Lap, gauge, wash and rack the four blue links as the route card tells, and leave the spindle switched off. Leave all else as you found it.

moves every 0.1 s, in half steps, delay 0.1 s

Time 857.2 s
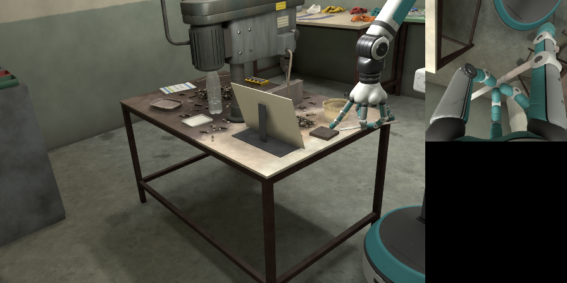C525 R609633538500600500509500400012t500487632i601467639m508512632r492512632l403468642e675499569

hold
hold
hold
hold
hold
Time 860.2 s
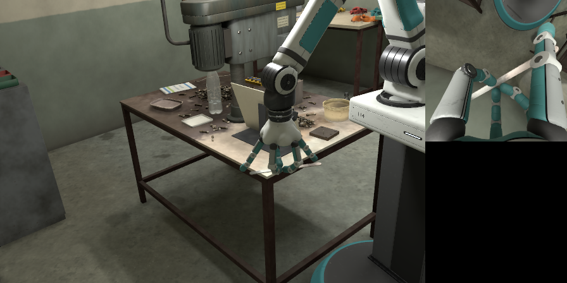C525 R530633479500600500509500400012t500487632i601467639m509512633r491512633l403468642e599499511

B550510500
B548510500
Rm499496497 B545510500
B542509500
B538508501
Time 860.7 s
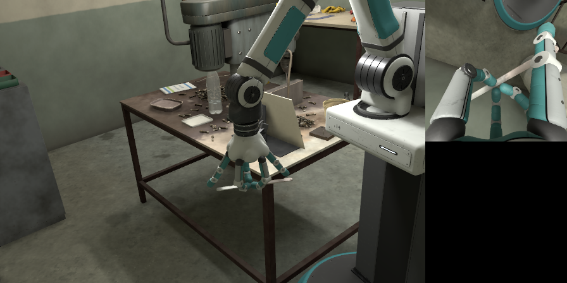C525 R509633462500600500509500400012t500487632i601467639m509512633r491512633l403468642e577499495

B535507501
B531507500
B526506500
B521505500
B517503500
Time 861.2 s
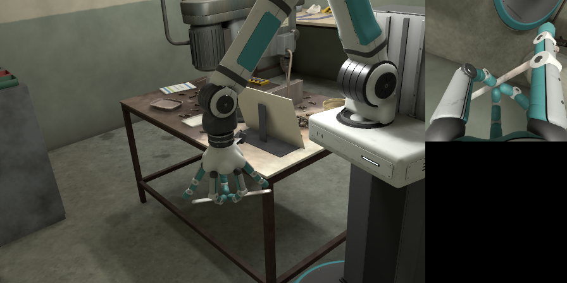C525 R495633451500600500510500400012t500487632i601467639m509512633r491512633l403468642e562499483

B513502500
B508502500
hold
B503501496
B506503490
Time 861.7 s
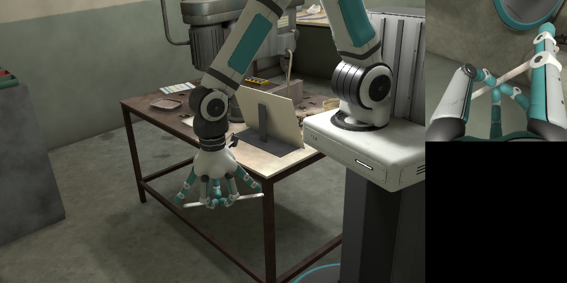C525 R491633448500600500509500400012t500487632i601467639m509512633r491512633l403468642e557499479

B511505483
B516507476
B522509469
B526511462
B529512456
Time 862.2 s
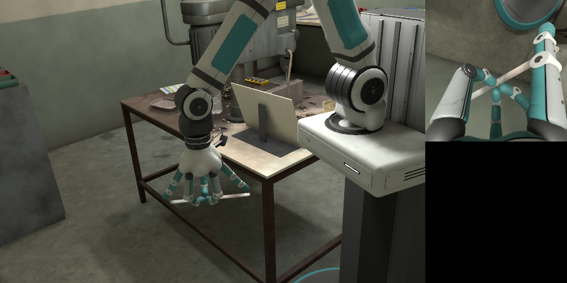C525 R480633452500600500501500400012t500487632i601467639m509512633r491512633l403468642e550499477

B533513450
B537515444
B540516439
B544517435
B547518430
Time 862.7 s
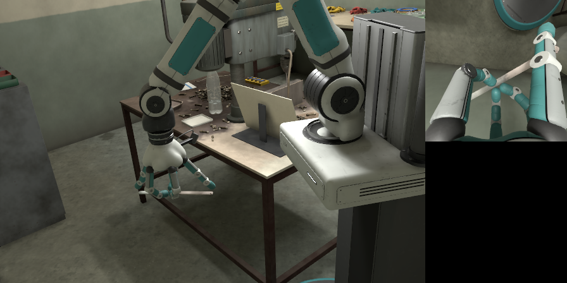C525 R458633463500600500480500402012t500487632i601467639m509512633r491512633l403468642e532499473

B549519426
B551519424
B552519422
B554520420
B555521418
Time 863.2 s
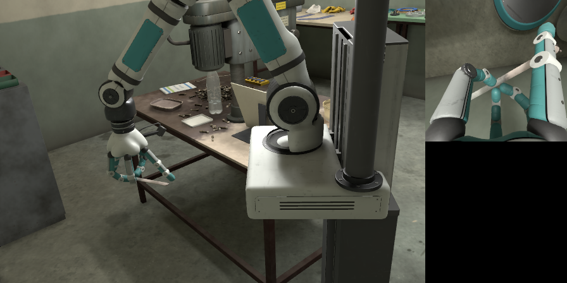C525 R431633486500600500452500412012t500487632i601467639m509512633r491512633l403468642e505499475

B555521417
Rt500503498 B555520418
B555520419
B554520420
B552519421
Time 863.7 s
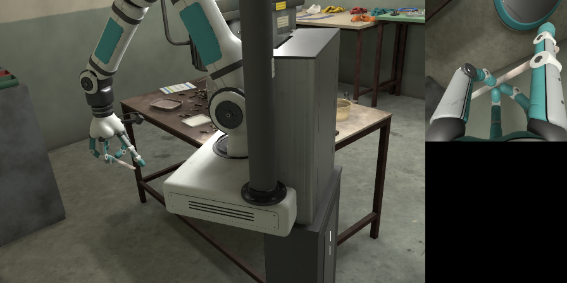C525 R410633519500600500427500432012t500487633i601467639m509511633r491511633l403468642e477499485

B550519424
B548519427
B546518431
B543517435
B540516440
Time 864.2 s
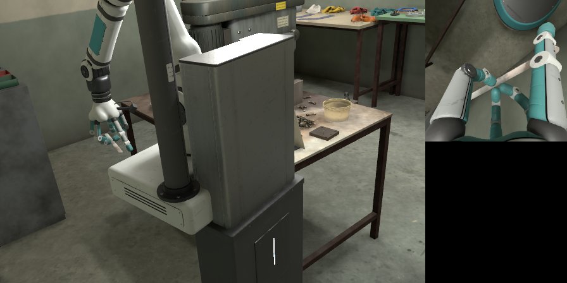C525 R401633552500600500411500455012t500487633i601467639m509511633r491511633l403468642e456499501

B537514445
B533513451
B528512457
B524510463
B520508470
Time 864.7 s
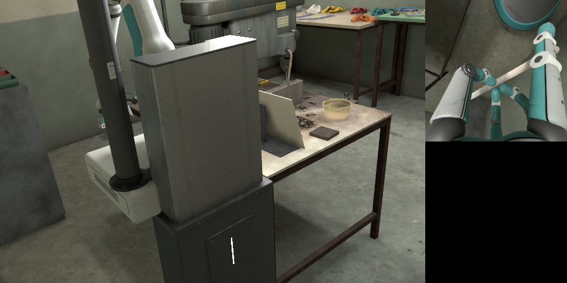C525 R401633576500600500404500473012t500487633i601467639m509511633r491511633l403468642e444499516

B515507477
B510505483
B506503490
B503501496
B504502496
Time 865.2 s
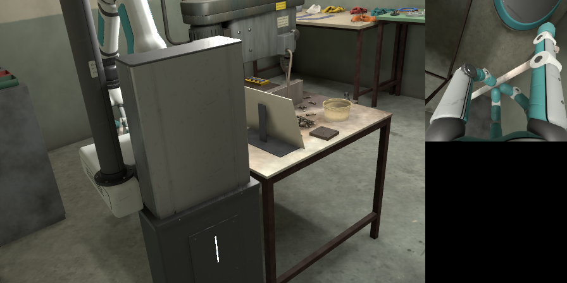C525 R402633584500600500402500479012t500487633i601467639m509511633r491511633l403468642e441499522

B509506492
B516510486
B522513481
B527516476
B531519472
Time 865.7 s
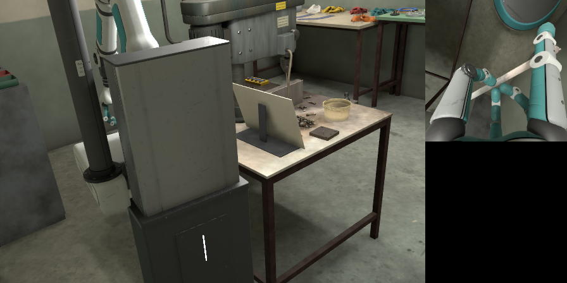C525 R400633592500600500401500484012t500487633i601467639m509511633r491511633l403468642e435499527

B535521467
B540523463
B544525460
B548527457
B551529454
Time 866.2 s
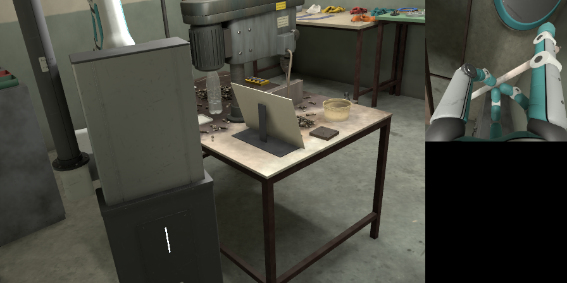C525 R394633612500600500400500498012t500487633i601467639m509511633r491511633l403468642e421499542

B553530452
B554531451
B555531450
B556532449
B557532449
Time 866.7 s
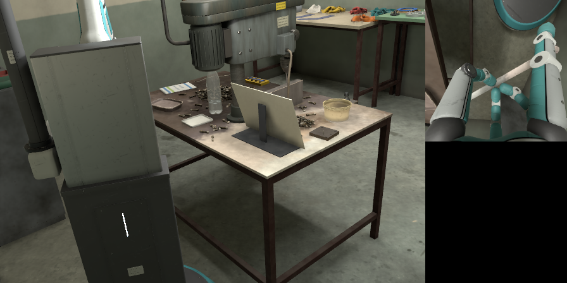C525 R390633642500600500401500517012t500487633i601467639m509511633r491511633l403468642e404499567

B556531449
B554530450
B552530452
B550529455
B547527458
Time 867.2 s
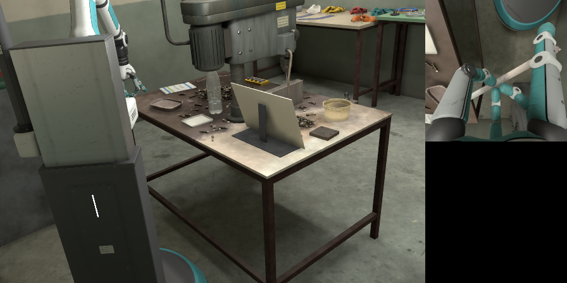C525 R393633671500600500406500535012t500487633i601467639m509511633r491511633l403468642e393499596

B544525460
B540523463
B535520468
B530518473
B525515477
